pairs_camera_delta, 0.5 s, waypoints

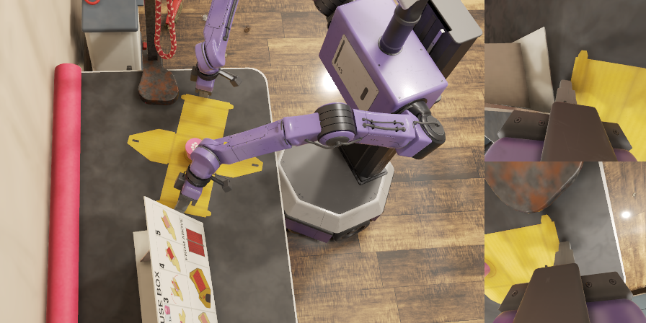R -115 -208 1887, -13 40 90, 17 -89 42, 0. L -175 136 1721, -42 72 55, 9 -57 82, 0. Base. Camera 1654, 10 -41 -91

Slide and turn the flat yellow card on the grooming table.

R: position x=+3 y=-11 z=+6 rotation rx=+1.2 ry=-5.3 rz=-10.6 grip=+1 | L: position x=+82 y=-3 z=+13 rotation rx=+1.6 ry=-4.5 rz=-11.1
